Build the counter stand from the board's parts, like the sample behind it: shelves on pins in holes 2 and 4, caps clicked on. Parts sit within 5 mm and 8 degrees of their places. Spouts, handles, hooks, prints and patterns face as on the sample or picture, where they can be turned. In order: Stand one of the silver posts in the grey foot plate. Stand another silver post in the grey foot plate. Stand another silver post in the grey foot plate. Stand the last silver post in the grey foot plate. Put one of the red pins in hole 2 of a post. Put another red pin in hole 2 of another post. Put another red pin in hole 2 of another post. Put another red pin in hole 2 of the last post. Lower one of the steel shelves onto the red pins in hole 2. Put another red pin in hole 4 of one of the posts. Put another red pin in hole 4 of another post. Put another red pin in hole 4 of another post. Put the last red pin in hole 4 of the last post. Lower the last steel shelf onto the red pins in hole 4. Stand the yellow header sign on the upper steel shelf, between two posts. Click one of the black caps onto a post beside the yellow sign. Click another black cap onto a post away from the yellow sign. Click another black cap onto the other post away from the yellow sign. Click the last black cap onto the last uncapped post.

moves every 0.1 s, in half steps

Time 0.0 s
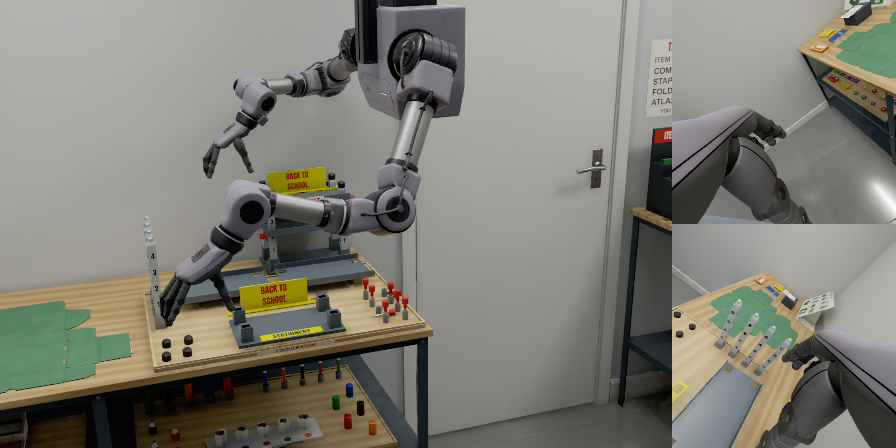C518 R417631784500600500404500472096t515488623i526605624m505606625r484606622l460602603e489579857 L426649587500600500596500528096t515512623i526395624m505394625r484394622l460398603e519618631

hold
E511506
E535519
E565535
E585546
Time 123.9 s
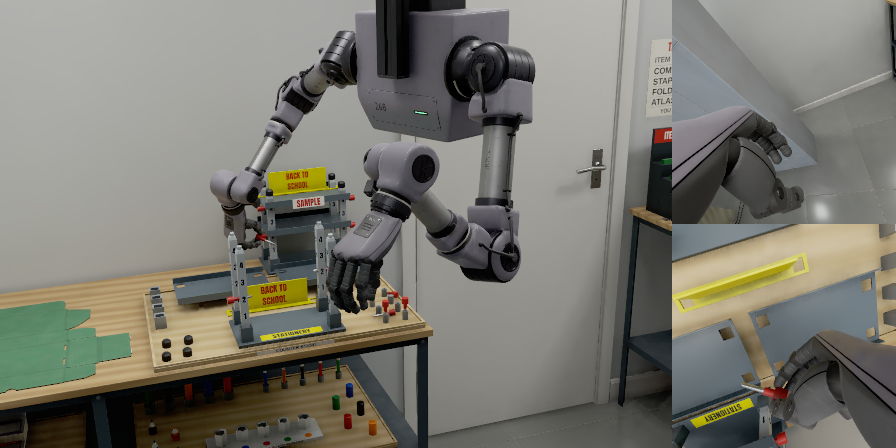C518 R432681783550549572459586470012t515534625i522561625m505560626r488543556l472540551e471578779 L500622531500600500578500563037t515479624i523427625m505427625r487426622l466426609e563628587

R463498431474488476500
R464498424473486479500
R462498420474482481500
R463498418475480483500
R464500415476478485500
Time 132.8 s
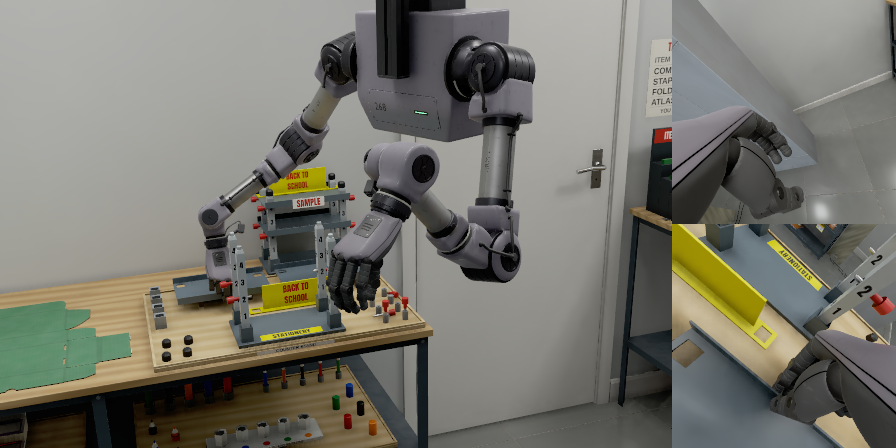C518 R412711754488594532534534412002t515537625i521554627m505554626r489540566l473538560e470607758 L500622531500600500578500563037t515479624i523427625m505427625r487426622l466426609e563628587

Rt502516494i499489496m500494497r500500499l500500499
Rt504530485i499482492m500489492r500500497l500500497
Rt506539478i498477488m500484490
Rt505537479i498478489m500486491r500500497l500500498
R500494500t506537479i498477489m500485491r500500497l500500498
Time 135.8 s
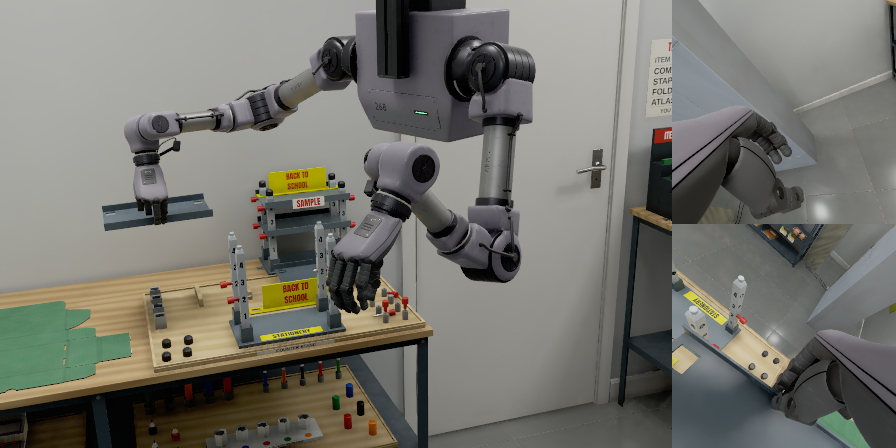C518 R381643716490594531530533411000t514539624i521552626m505552624r488543556l472540551e446585759 L500622531500600500578500563037t515479624i523427625m505427625r487426622l466426609e563628587

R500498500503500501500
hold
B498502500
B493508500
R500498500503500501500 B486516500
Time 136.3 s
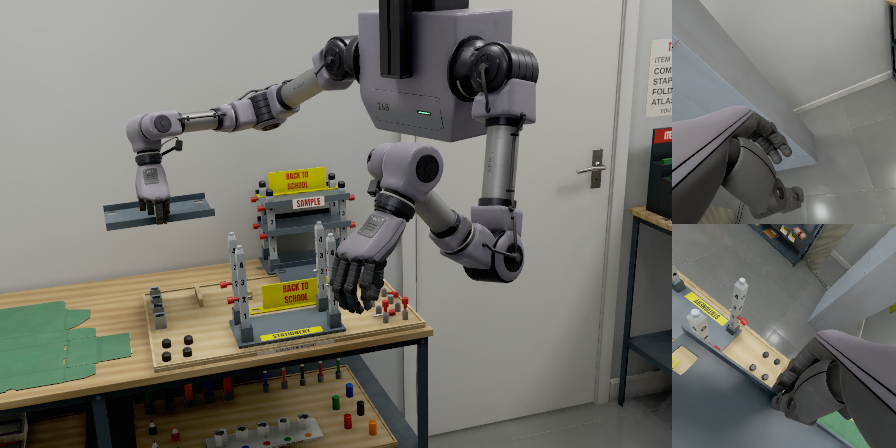C518 R383642716489594532530534411000t514539624i521552626m505552624r488543556l472540551e448585759 L502622531500600500578500563037t515479624i523427625m505427625r487426622l466426609e564628586

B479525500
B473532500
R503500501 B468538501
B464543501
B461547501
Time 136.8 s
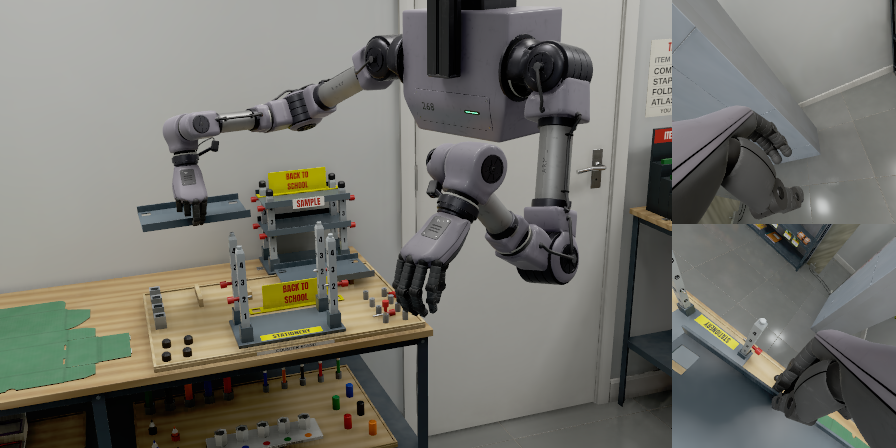C518 R409642711489594532531534411000t514539624i521552626m505552624r488543556l472540551e471585754 L528622526500600500578500563037t515479624i523427625m505427625r487426622l466426609e588628582

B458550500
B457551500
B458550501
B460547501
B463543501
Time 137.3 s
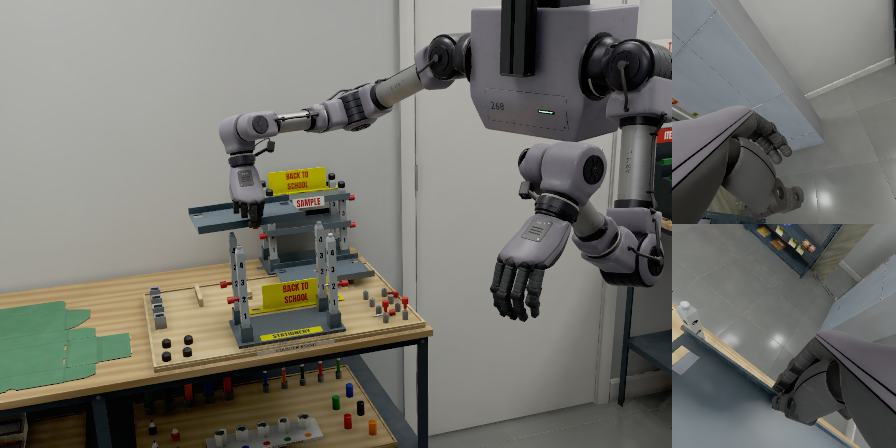C518 R444643704489594532531534411000t514539624i521552626m505552624r488543556l472540551e506585747 L564622519500600500578500563037t515479624i523427625m505427625r487426622l466426609e623628575

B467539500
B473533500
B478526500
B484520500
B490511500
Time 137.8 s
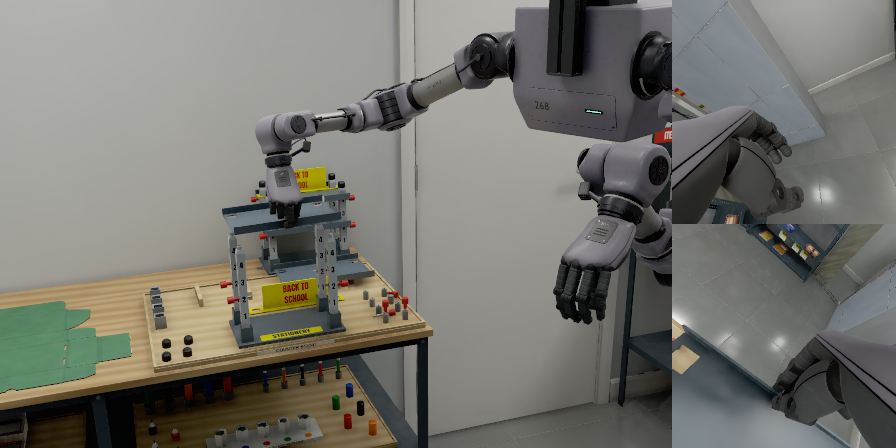C518 R464643700489594532531534411000t514539624i521552626m505552624r488543556l472540551e528585743 L584622515500600500577500563037t515479624i523427625m505427625r487426622l466426609e645628571

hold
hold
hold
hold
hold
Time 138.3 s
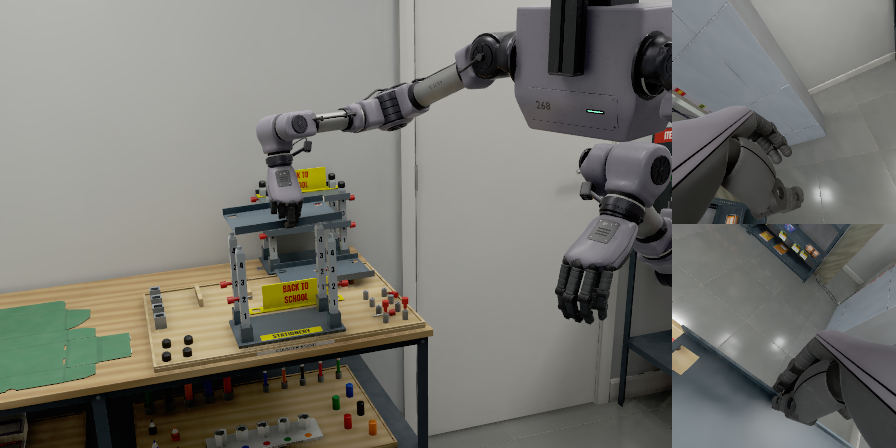C518 R464643700489594532531534411000t514539624i521552626m505552624r488543556l472540551e529585743 L584622515500600500577500563037t515479624i523427625m505427625r487426622l466426609e646628571

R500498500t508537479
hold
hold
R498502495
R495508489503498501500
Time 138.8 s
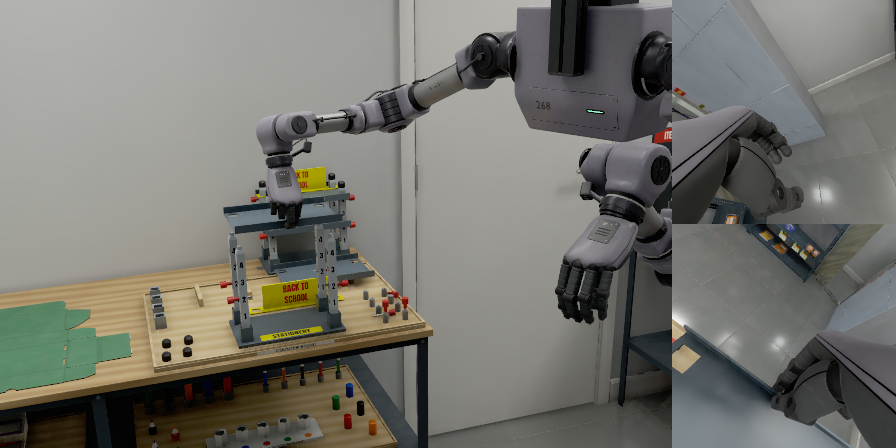C518 R463643699489594532531534411000t515539624i521552626m505552624r488543556l472540551e529586742 L584622516500600500577500563037t515479624i523427625m505427625r487426622l466426609e646628571

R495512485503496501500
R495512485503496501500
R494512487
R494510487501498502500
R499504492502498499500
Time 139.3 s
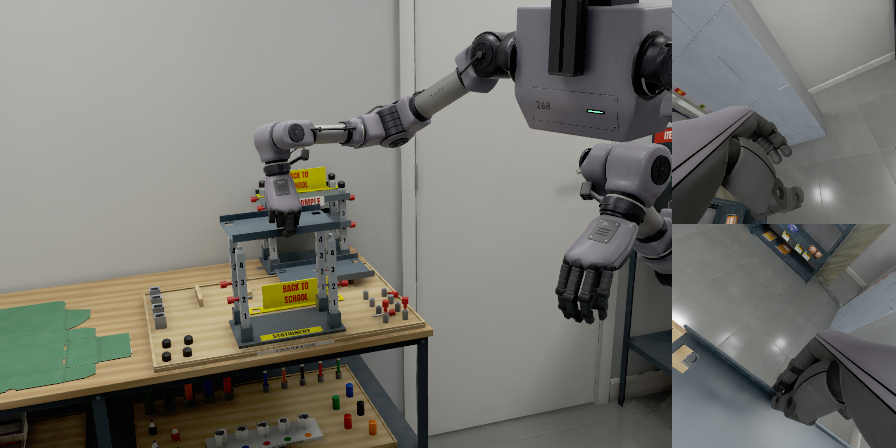C518 R462647695488594532533534412000t515539624i521552626m505552624r488543556l472540551e529594735 L584622515500600500577500563037t515479624i523427625m505427625r487426622l466426609e646628571

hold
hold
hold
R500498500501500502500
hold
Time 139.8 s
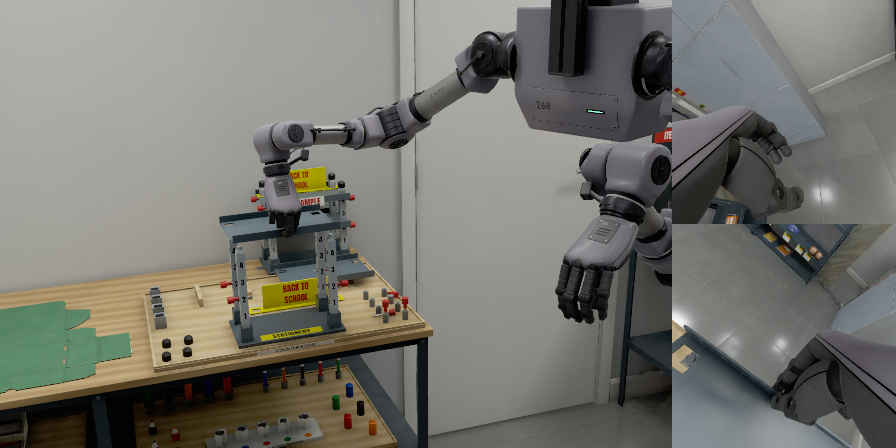C518 R462647695488594532534534412000t515539624i521552626m505552624r488543556l472540551e529594735 L584622515500600500577500563037t515479624i523427625m505427625r487426622l466426609e646628571

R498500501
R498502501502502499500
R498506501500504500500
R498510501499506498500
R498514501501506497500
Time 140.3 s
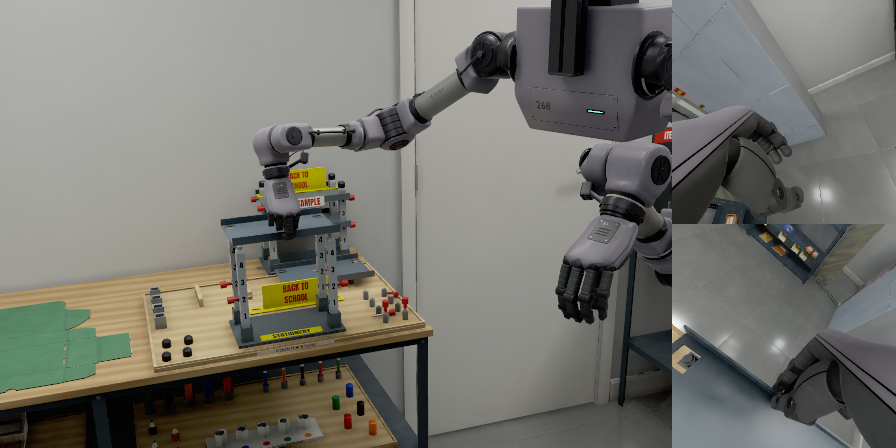C518 R462649696491595531531532411000t515539624i521552626m505552624r488543556l472540551e529595734 L584622515500600500577500563037t515479624i523427625m505427625r487426622l466426609e646628571

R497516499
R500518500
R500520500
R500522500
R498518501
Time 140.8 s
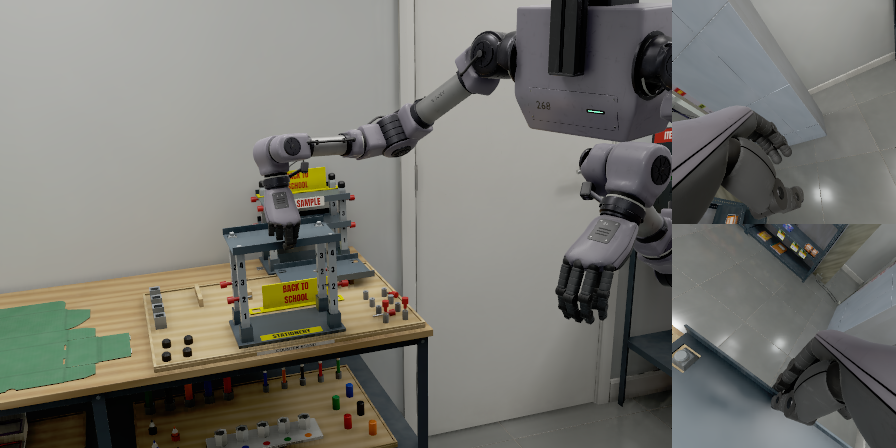C518 R462655695491595531531532411000t515539624i521552626m505552624r488543556l472540551e530599731 L584622515500600500577500563037t515479624i523427625m505427625r487426622l466426609e646628571

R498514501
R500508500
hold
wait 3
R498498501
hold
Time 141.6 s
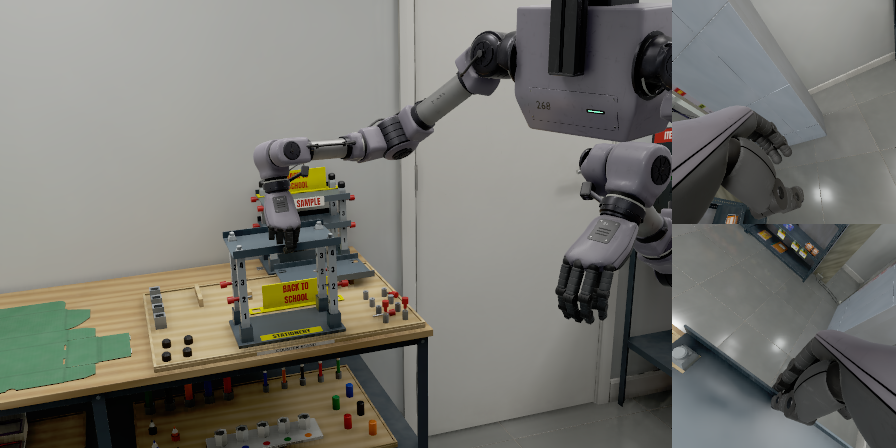C518 R462657696491595531531533411000t515539624i521552626m505552624r488543556l472540551e530600730 L584622515500600500577500563037t515479624i523427625m505427625r487426622l466426609e646628571

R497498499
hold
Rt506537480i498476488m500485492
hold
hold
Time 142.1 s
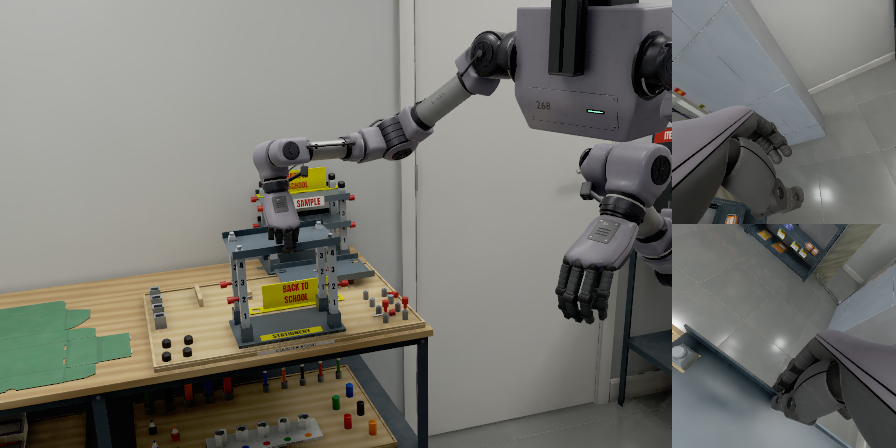C518 R462657695491595531531533411000t515539624i521552626m505552624r488543556l472540551e530600729 L584622515500600500577500563037t515479624i523427625m505427625r487426622l466426609e646628571

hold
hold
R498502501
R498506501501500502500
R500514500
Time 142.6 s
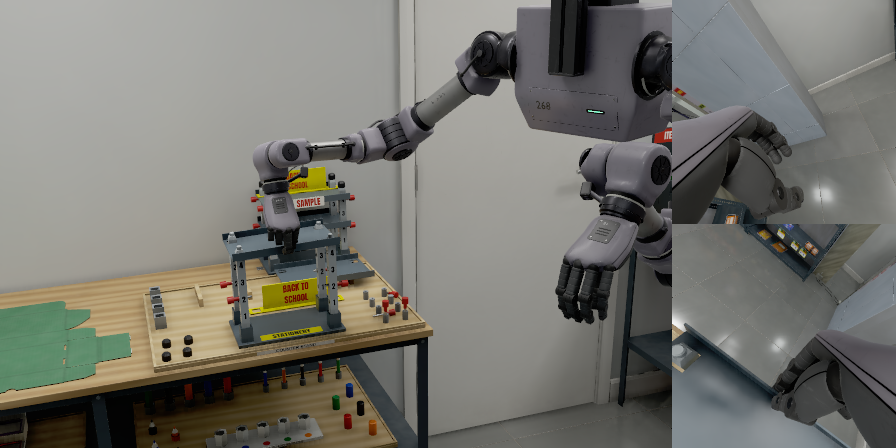C518 R461658696491595531530532410000t515539624i521552626m505552624r488543556l472540551e530601729 L584622515500600500577500563037t515479624i523427625m505427625r487426622l466426609e646628571

R501520502501500502500
R502524499
R500524500502502504500
R500530500
R500536500
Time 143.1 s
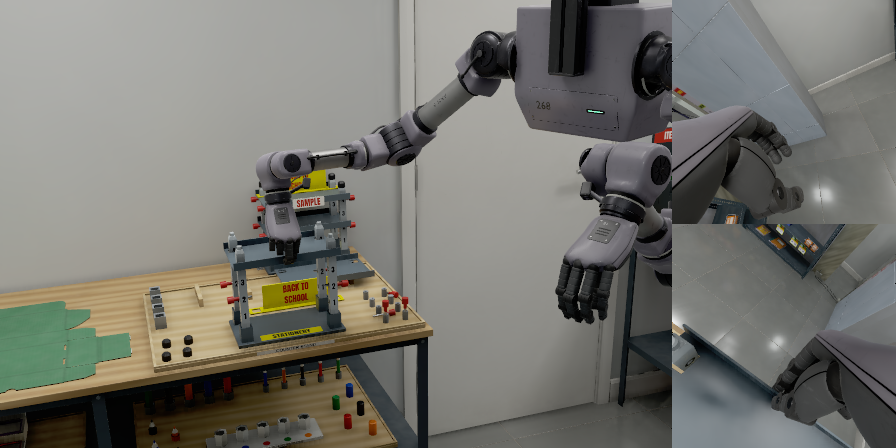C518 R462665696490595531529532410000t515539624i521552626m505552624r488543556l472540551e532604727 L584622515500600500577500563037t515479624i523427625m505427625r487426622l466426609e646628571

R499542498
R499546498
R500550500
R498548501
R497542499
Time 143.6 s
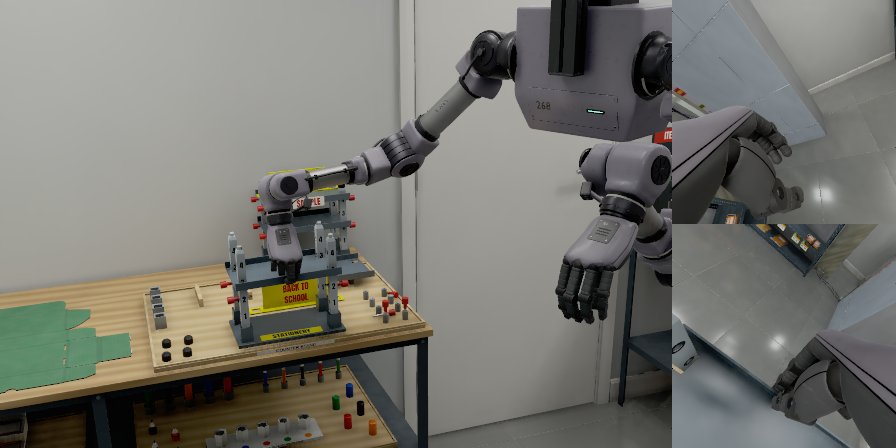C518 R462679696490595531529532410000t514539624i521552626m505552624r488543556l472540551e533609719 L584622515500600500577500563037t515479624i523427625m505427625r487426622l466426609e646628571

R499534498
R500520500
R498510501500500500500t506529487i499482492m500489494
R498504501t502510497i499494498m500496498
Rt499500500i500501500m500501500
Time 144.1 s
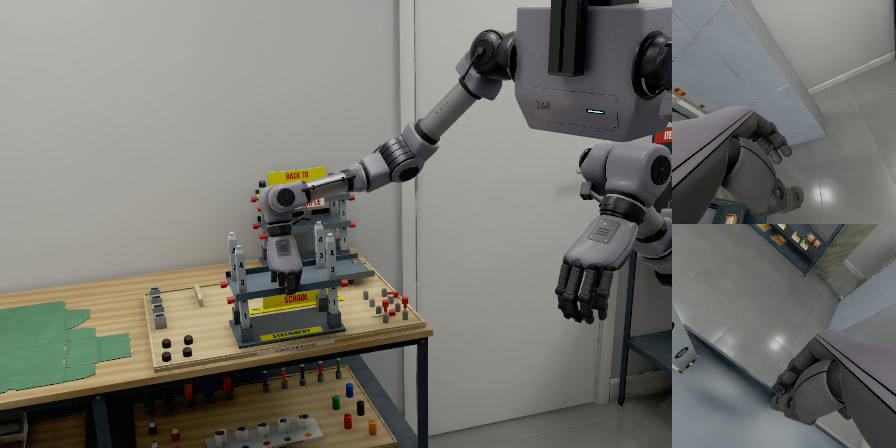C518 R461685695490595530529532410000t515538625i521552626m505552624r488543556l472540551e532611715 L584622515500600500577500563037t515479624i523427625m505427625r487426622l466426609e646628571

Rt499500500
R500500500t500500499i500501500m500501500
Rt500500499m500501500
Rt500498499i500502499m500503500
Rt500494500i501509499m500508500r500499503l500499502
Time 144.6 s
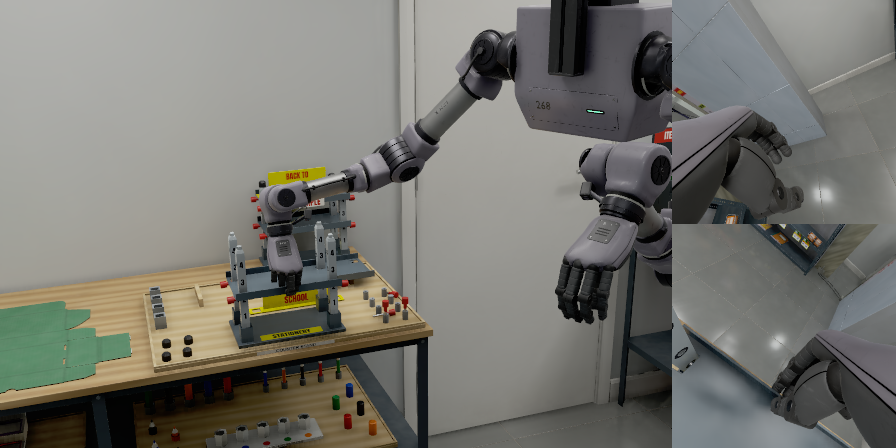C518 R462685696490595531529532410004t514536624i521555626m505554624r488543556l472540551e532611715 L584622515500600500577500563037t515479624i523427625m505427625r487426622l466426609e646628571

Rt501490500i501515499m500510501r500498506l501498505
Rt501494501i501509500r500497507l501497506
Rt500498500i500503500r500499506l500498505
Rt500501500i500498500r500500504l500500504
Rl500500502
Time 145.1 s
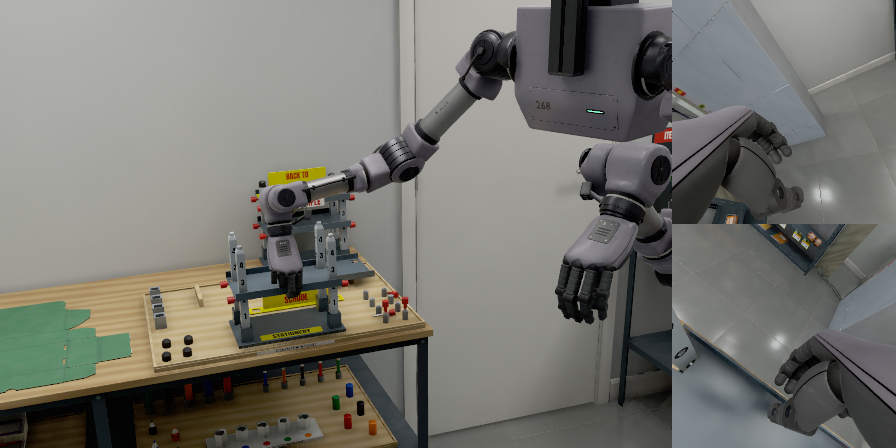C518 R462685696490595531529532410021t515529624i522565625m505564625r489540564l473537558e532611715 L584622515500600500577500563037t515479624i523427625m505427625r487426622l466426609e646628571

hold
Rr500500501l500500501
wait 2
R499494498
R501488497
R504478494
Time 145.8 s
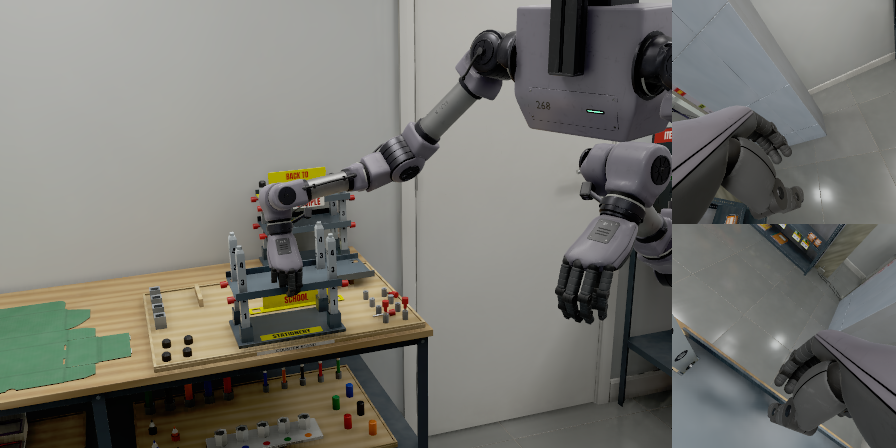C518 R462683695490595531529532410020t515529624i522565625m505564625r489540566l473538560e533611715 L584622515500600500577500563037t515479624i523427625m505427625r487426622l466426609e646628571

R506468489
R509464485500504504500
R515466485501508508500
R524478485503514512500
R528490485503520516500
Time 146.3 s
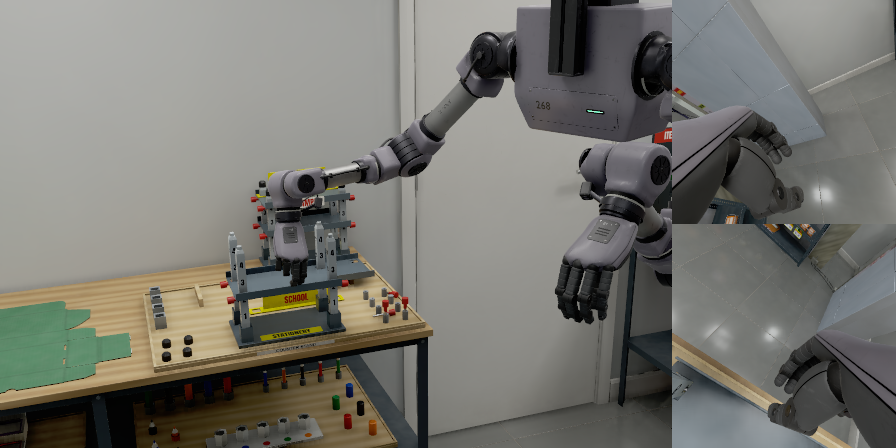C518 R466675691485593533519536409020t515529624i522565625m505564625r489540566l473538560e538610725 L584622515500600500577500563037t515479624i523427625m505427625r487426622l466426609e646628571

R531498491504524518500
R533502494504526520500
R531506495505528522500
R531510495507528521500t500498500i500502500m500502500
R529510496507528521500t500495500i500505500m500505500
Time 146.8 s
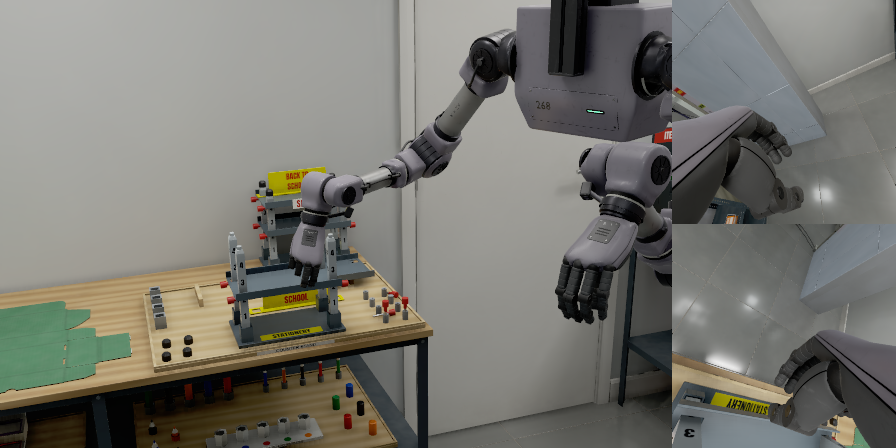C518 R474676690478587543488542410022t515528624i522566625m505565625r489540566l473538560e552613733 L584622515500600500577500563037t515479624i523427625m505427625r487426622l466426609e646628571

R530512498507528521500
R531518502509528520500
R533520501509528520500
R534522503509526520500
R537524505509528520500
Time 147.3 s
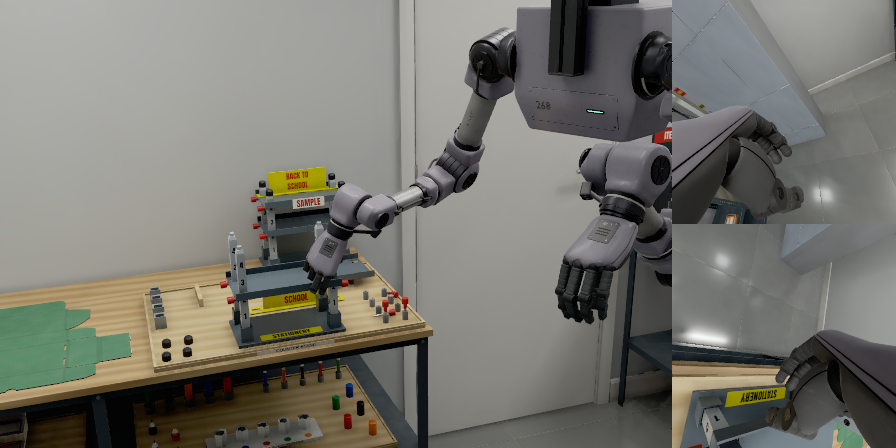C518 R483680691475579556457542420030t515524624i522569625m505569625r489540566l473538560e568622728 L584622515500600500577500563037t515479624i523427625m505427625r487426622l466426609e646628571

R538526507507528521500
R539528509509528520500
R539528514509528520500
R539528514509528520500
R538526516510528522500
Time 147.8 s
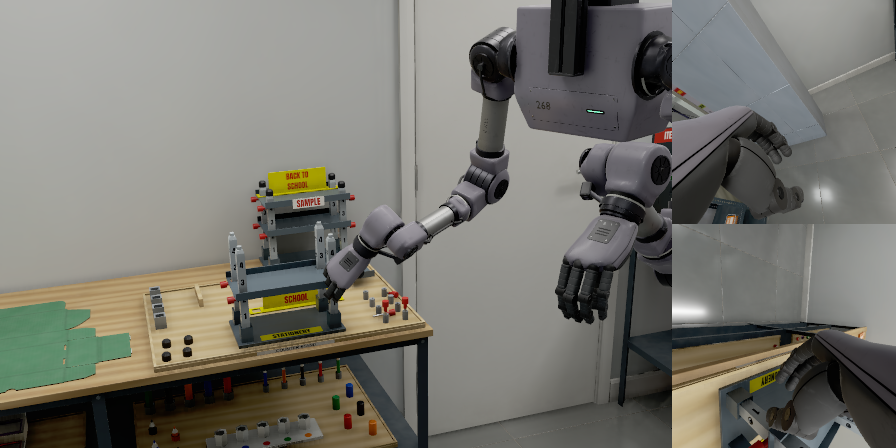C518 R494688694478570568429536439030t515524624i522569625m505569625r489540566l473538560e586628719 L584622515500600500577500563037t515479624i523427625m505427625r487426622l466426609e646628571

R538526516510528522500
R539524518509528520500
R535522520509526520500
R533522520510526522500
R536524521510528522500
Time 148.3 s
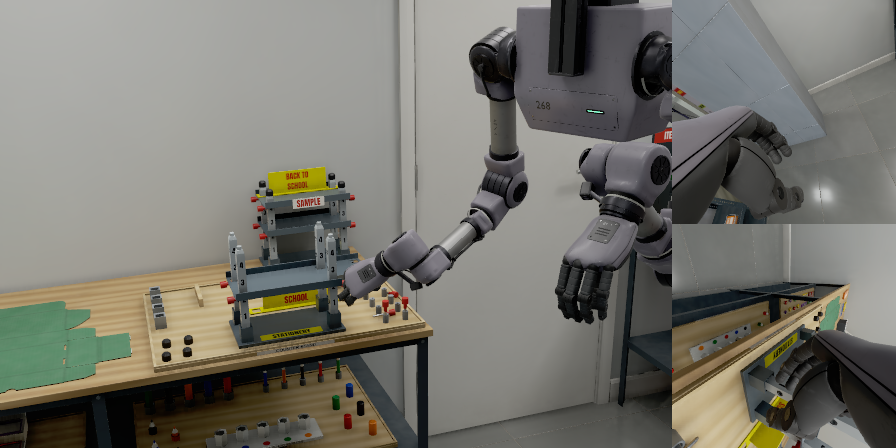C518 R504694700484560578410524463030t515524624i522569625m505569625r489540566l473538560e596630712 L584622515500600500577500563037t515479624i523427625m505427625r487426622l466426609e646628571

R538524521509528520500
R540524522507526521500
R541526523508526523500
R544528526507526521500
R539526524505524517500
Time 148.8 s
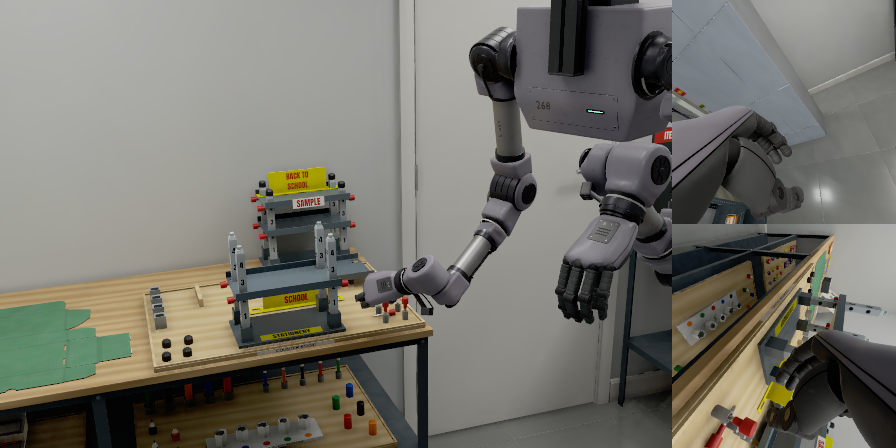C518 R516701707493552585401507488030t515524624i522569625m505569625r489540566l473538560e600630707 L584622515500600500577500563037t515479624i523427625m505427625r487426622l466426609e646628571

R532522523505520515500
R521516519503514512500
R514510511501508506500
R505504507
hold
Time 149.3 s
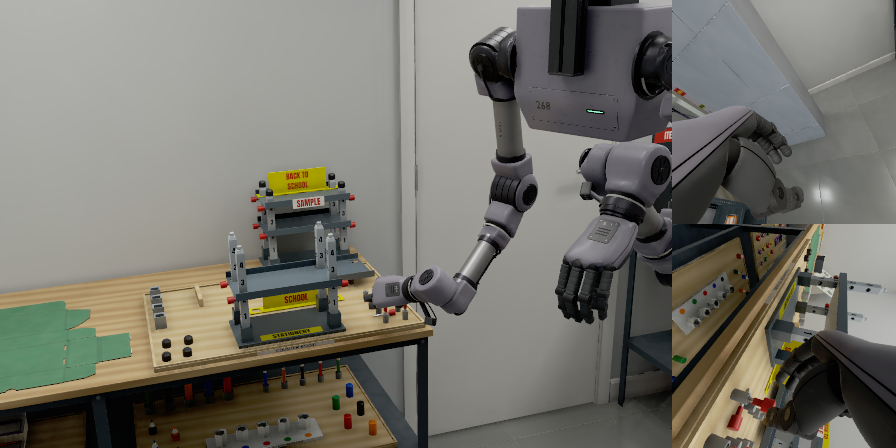C518 R521704710497550586400499497030t515524624i522569625m505569625r489540566l473538560e600630706 L584622515500600500577500563037t515479624i523427625m505427625r487426622l466426609e646628571

R500500500
hold
hold
hold
R500500504
R500504509
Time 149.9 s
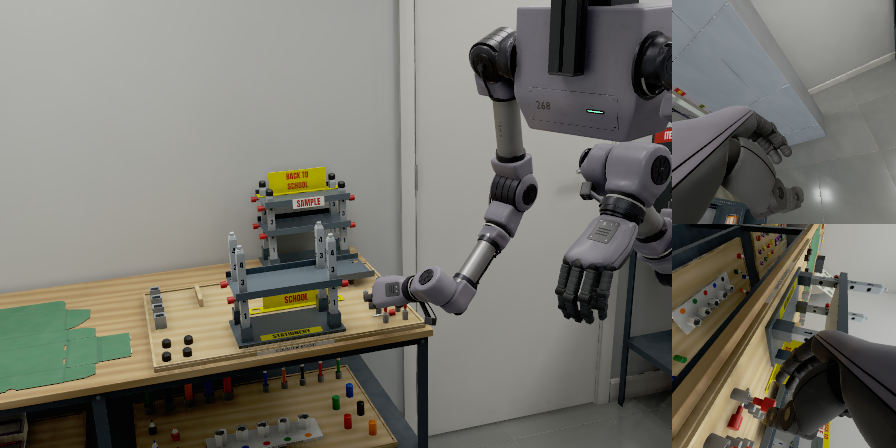C518 R521704711498550586400499497030t515524624i522569625m505569625r489540566l473538560e600630706 L584622515500600500577500563037t515479624i523427625m505427625r487426622l466426609e646628571

R501508517502502499500
R501510522
R499512522499500498500
R501512522t500503500i500498500m500498500
R501508517t500506500i500495500m500495500
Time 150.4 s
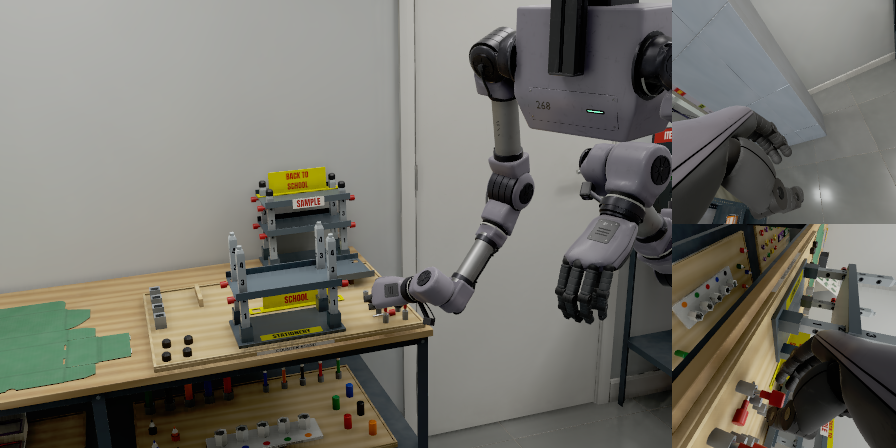C518 R521707716499550587400501498028t515526624i522568625m505568625r489540566l473538560e599630708 L584622515500600500577500563037t515479624i523427625m505427625r487426622l466426609e646628571

R500506509m500495500
R500504504t500505500i500495500m500495500
Rt500504500i500495500m500495500
Rt500504500i500495500m500495500
Rt500502500i499495500m500495500
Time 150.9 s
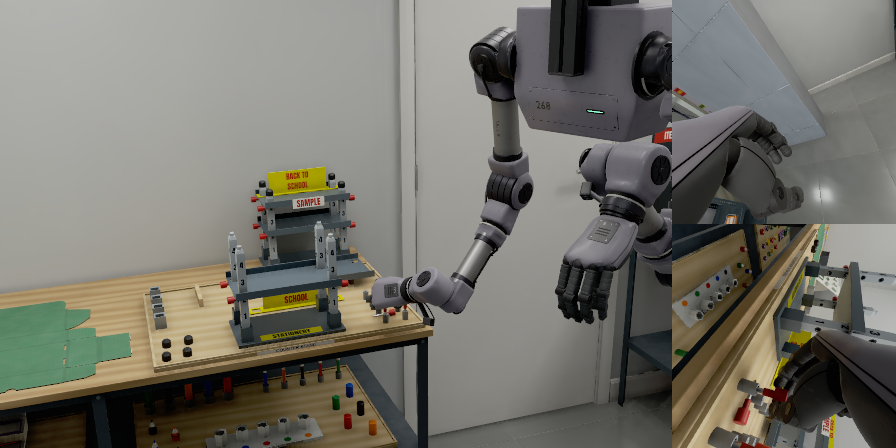C518 R521707717499550587400501498015t515531625i522561626m505561626r489540566l473538560e598630709 L584622515500600500577500563037t515479624i523427625m505427625r487426622l466426609e646628571

Rt500503499i500498499m500499499
Rt501509497i500497498m500497498r500500499l500500499
R502498499t502515495i500495498m500495497r500500497l500500497
R500494500t502515495i499493498m500494497
R500488500t501513496r500500497l500500497
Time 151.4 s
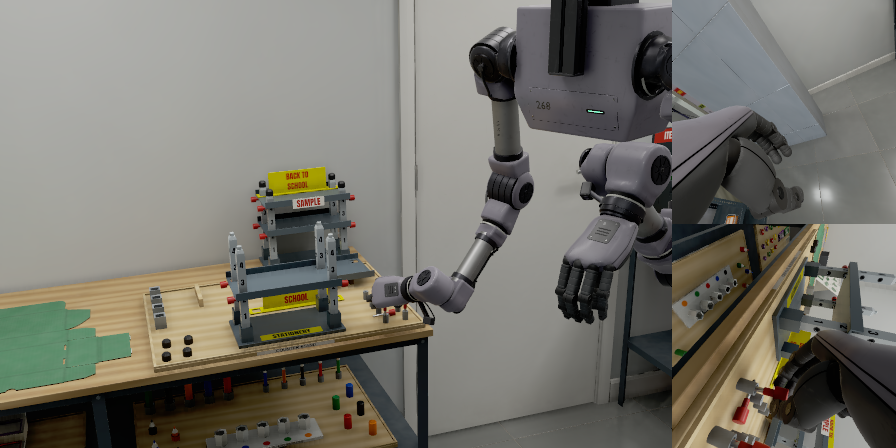C518 R521706717499550586400501498012t515534624i522561625m505560625r489540563l473538557e599630709 L584622515500600500577500563037t515479624i523427625m505427625r487426622l466426609e646628571

R500474500r500500497l500500498
R500462500l500500498
R495452504499502503500r500500497l500500498
R493444510496504506500
R489440514492506512500r500501497l500501498
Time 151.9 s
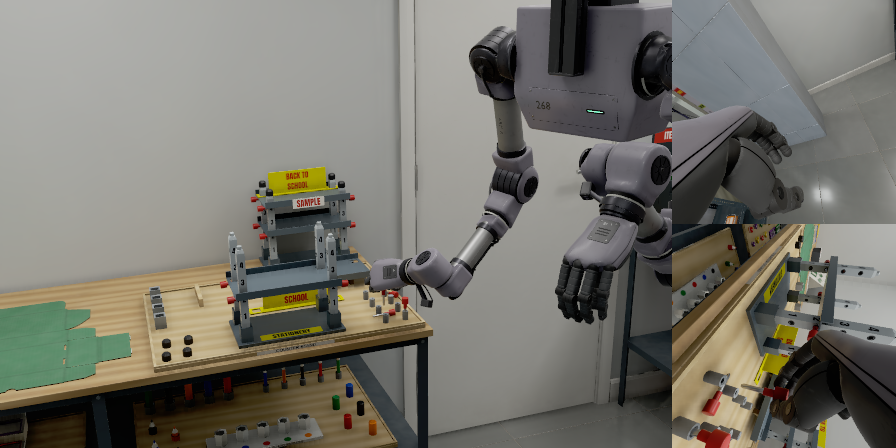C518 R520694718499553585400497500012t515533624i522561625m505560625r489540559l473538554e603628715 L584622515500600500577500563037t515479624i523427625m505427625r487426622l466426609e646628571

R488444516488508518500
R486450517485510524500
R486456513483512527500r500501498l500501498
R489464509482512530500
R492474506484512529500
